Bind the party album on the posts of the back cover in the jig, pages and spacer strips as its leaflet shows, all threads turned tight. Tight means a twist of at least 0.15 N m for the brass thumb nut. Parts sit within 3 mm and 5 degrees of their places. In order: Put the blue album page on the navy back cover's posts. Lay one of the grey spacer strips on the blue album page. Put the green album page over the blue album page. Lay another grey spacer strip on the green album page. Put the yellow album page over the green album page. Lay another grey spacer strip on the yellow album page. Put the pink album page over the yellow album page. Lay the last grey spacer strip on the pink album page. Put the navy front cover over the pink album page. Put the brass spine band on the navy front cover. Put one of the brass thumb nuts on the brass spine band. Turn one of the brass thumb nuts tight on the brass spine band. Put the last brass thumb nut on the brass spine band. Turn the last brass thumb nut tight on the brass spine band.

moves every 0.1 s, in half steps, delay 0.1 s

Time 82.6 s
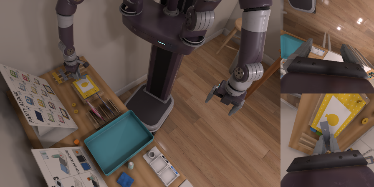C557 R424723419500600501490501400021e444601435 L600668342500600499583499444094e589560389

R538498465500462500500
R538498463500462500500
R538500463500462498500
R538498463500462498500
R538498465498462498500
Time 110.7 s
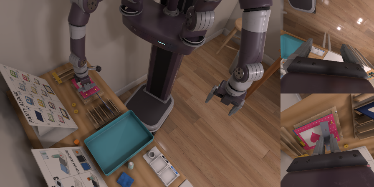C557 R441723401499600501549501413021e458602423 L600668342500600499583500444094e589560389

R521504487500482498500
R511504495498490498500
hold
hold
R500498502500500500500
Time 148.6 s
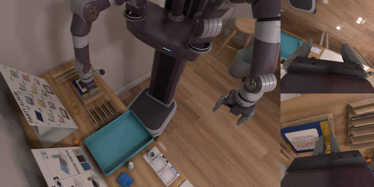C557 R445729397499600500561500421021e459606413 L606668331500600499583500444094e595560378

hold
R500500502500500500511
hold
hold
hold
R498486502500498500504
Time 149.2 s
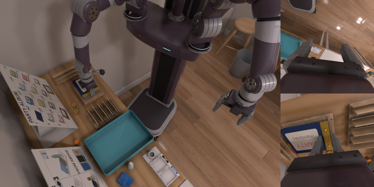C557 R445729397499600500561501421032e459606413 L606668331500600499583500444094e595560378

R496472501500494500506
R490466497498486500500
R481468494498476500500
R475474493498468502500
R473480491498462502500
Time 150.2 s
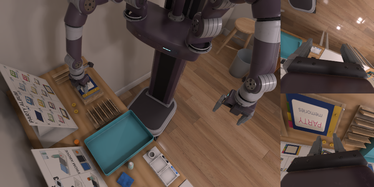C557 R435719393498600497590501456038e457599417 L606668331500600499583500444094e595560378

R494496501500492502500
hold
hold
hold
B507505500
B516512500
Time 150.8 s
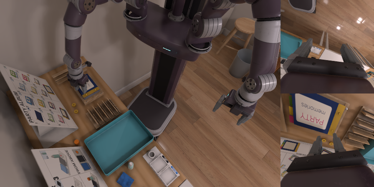C557 R434719393497600497592502461038e457599416 L606668331500600499583500444094e595560377

B521516500
B517513500
hold
hold
hold
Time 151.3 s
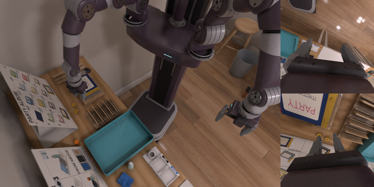C557 R435719382497600498592502461038e457599408 L606669320500600500583500444094e595560369

hold
hold
hold
hold
hold
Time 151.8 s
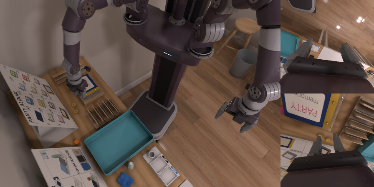C557 R434719384497600497592502461038e457599408 L606668323500600499583500444094e595560369

hold
hold
R496500501500494500500
R492504497500486500500
R483508494500476500500
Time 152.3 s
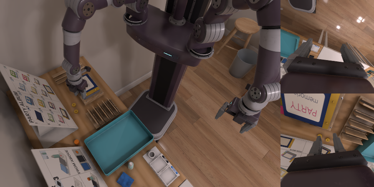C557 R434719384497600497593502462038e457599408 L606668323500600499583499444094e595560369

R479512493500468502500
R475512493498462502500
R473514493498460502500
R471514492499460504500
R472516489501460504500
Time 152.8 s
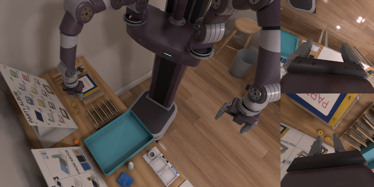C557 R429722382497600496599502490038e454604408 L606668323500600499583500444094e595560369

R475516493501460504500
R477518495501460504500
R479520497500460502500
R484524500502460500500
R488524503504460499500
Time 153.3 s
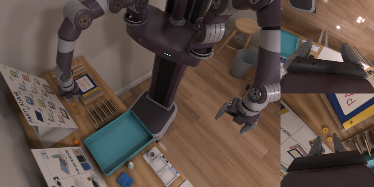C557 R422727380496600496596505526038e452612409 L606668322500600499583500444094e595560369

R491526507504460499500
R493524509504464499500
R498524512506468497500
R499520510504478498500
R501516506502488500500
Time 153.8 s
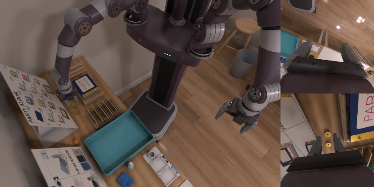C557 R420734381499600499582501557038e450620409 L606668322500600499583500444094e595560369

R501508504
R502504504
R500500502500500500500
hold
hold
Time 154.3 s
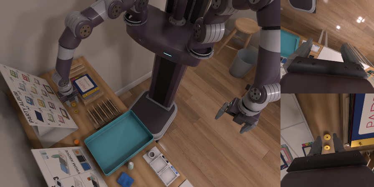C557 R420737382500600500579500562038e450623409 L606668323500600499583500444094e595560369

hold
hold
hold
R502498502
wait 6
R502504500
R502510498500500500496
R502518498
R500522500
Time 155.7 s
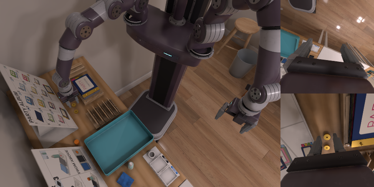C557 R420738381500600501579500562034e450624409 L606668323500600499583500444094e595560369

R502520502
R500514502
hold
R500502502
hold
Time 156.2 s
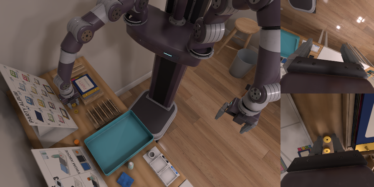C557 R421742381500600501579500562034e450629409 L606668323500600499583500444094e595560369

hold
hold
R500500500
hold
hold
R500500502500500500466
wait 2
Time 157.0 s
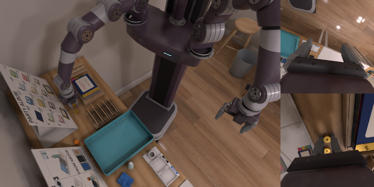C557 R420742381500600501579500562023e451629409 L606668323500600499583500444094e595560369

hold
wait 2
R500486502498498500500
R502470502498496500500
R502454502498488502500
R506448503499478504500
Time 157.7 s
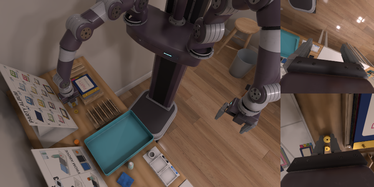C557 R421737381499600499576501565022e450623409 L606668322500600499583500444094e595560369

R508450503497470504500
R511454505497466504500
R513458508499464504500
R520464514500464502500
R529472519502464500500
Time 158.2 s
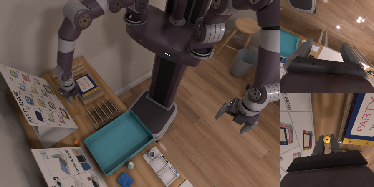C557 R424726383495600496554506584022e452609409 L606668322500600500583500444094e595560369

R533478524504464499500
R538486527504464498500
R538490527504462498500
R540494529503462496500
R538496529505464495500
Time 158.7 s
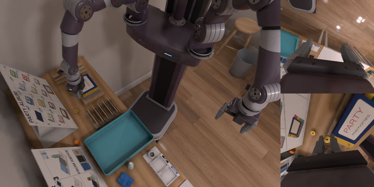C557 R433723389498600498523502597022e455602410 L606668323500600499583500444094e595560369

R533500524504470498500
R527502519502476498500
R518506514502484498500
R509506509
R502504504
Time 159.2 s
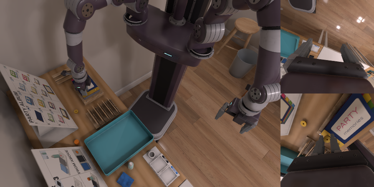C557 R439723393500600500504500600022e456601410 L606668322500600499583500444094e595560369

R500502502500492500500
R500500502500454500500
R500498502500418500500
R500498502500436500500
R500498502498474500500
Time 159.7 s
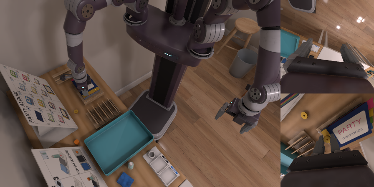C557 R439724393500600500465499594022e456601409 L606668322500600499583500444094e595560369

hold
hold
hold
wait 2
R502504502
R502510502502498500500
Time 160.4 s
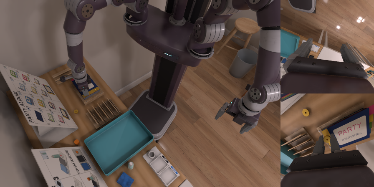C557 R439724393500600500463500593022e456601410 L606668322500600499583500444094e595560369

R500510502
R500506500
hold
hold
R501500504
R500502502
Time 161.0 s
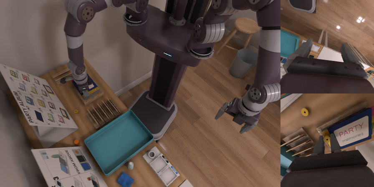C557 R440726393500600501462499593022e456603409 L606668322500600499583500444094e595560369

R500504502
R500506502
R500506502
R500506502
R500504502
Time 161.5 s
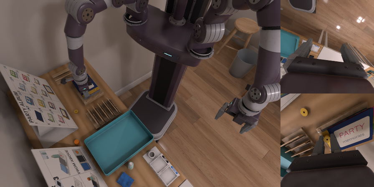C557 R440728393500600501462499593022e455605409 L606668322500600499583500444094e595560369

R500504502
hold
hold
hold
R500504502500546500500
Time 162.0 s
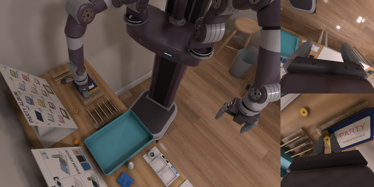C557 R440728393500600501462499593022e455605408 L606668323500600499583500444094e595560369

R500504502498592500500
R500504502498616500500
R500504502500616500500
R500504502500618500500
R500504502500618500500
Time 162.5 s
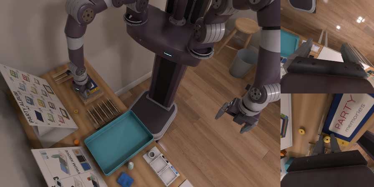C557 R440728393500600500543500591022e455605409 L606668322500600499583500444094e595560369

R500504502500618500500
R500504502500618500500
R500504502500616500500
R500504502500616500500
R500504502500618500500
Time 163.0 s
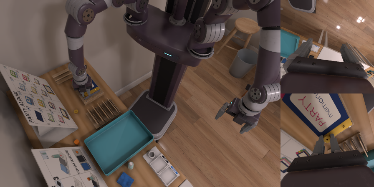C557 R439728392500600500600500509022e456605409 L606668323500600499583500444094e595560369

R500504502500618500500
R501504504500616500500
R501502504500616500500
R501502504500616500500
R501502504500618500500
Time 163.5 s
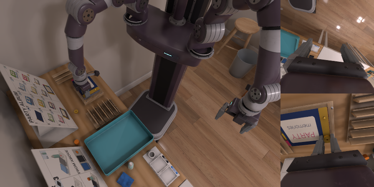C557 R439728392500600500558500419022e456606409 L606668322500600499583500444094e595560369

R501502504500618500500
R501502504500618500500
R501502504500616500500e495502493 Le500502500
R501502504500616500500
R501502504500618500500
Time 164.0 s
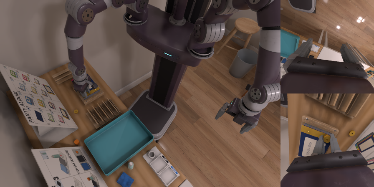C557 R439728393500600500459500409022e455605409 L606668323500600500583500444094e595560369

R501502504500616502500
R500502502500616502500
R500502502500618500500
R500502502500618500500
R500502502500610500500
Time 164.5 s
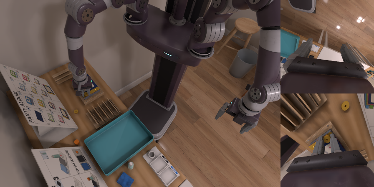C557 R439728393500600500401500490022e455605408 L606668323500600499583500444094e595560369

R500502502500570500500
hold
hold
hold
R500502502500500500510
R500502502500500500509
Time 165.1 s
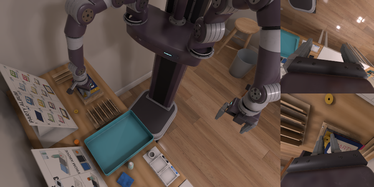C557 R439728393500600500405500530022e455605409 L606668323500600499583500444094e595560369

hold
hold
R502498504500476500500
R502498504500432500500
R500498502500398500500
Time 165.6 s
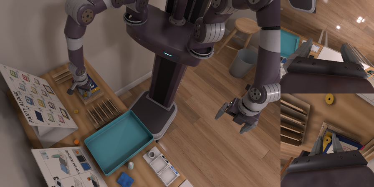C557 R439729393500600501403500525031e455606408 L606668322500600499583500444094e595560369

R498498500500384500500
R500498502500384500500
R500500502500384498500
R500500502500384498500
R500498502500384500500
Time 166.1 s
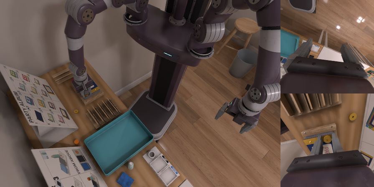C557 R440729393500600501426500433031e455606408 L606668322500600499583500444094e595560369

R500498502500384500500
R500498502500384500500
R500498502500384498500
R500498502500384498500
R500498502500384500500
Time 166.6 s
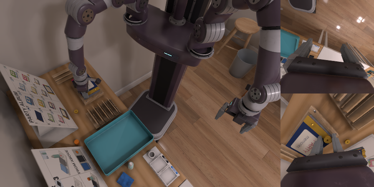C557 R440729393500600500520500402031e455606409 L606668322500600499583500444094e595560369

R500498502500384500500
R500498502500384500500
R500498502500386500500
R500498502500386500500
R500498500500384500500
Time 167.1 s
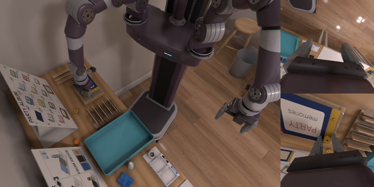C557 R440729393500600500595500468031e455605409 L606668322500600499583500444094e595560369

R500498500500384500500
R500498502500384500500
R500498502500384500500
R500498502500386500500
R500498502500384500500
